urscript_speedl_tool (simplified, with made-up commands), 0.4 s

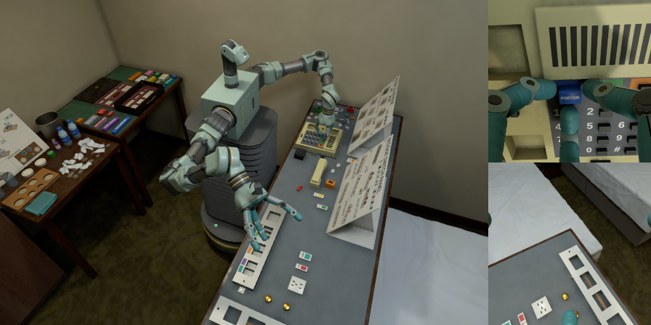R 36 745 458, 51 49 -71, -84 44 -31, 142, tips 0 -82 147, 71 41 147, -71 41 147. L 371 1136 1299, 0 100 0, 5 0 -100, 23, tips 0 22 146, 19 -12 146, -13 -8 144. Base. Camera 1182, -4 71 70, 100 6 0

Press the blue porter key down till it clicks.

right: speedl(in_tool([0.000, 0.000, 0.000, 0.00, 0.00, 0.00]), a=5)
right: rq_move(0)
right: set_thumb([0.000, 0.000, 0.000])
right: set_index([0.000, 0.000, 0.000])
right: set_middle([0.000, 0.000, 0.000])
left: speedl(in_tool([0.000, 0.001, -0.037, 0.00, 0.00, 0.00]), a=5)
left: rq_move(207)
left: set_thumb([0.000, 0.000, 0.000])
left: set_index([0.000, 0.000, 0.000])
left: set_middle([-0.005, -0.001, 0.003])
set_base([0.000, 0.000, 0.000])
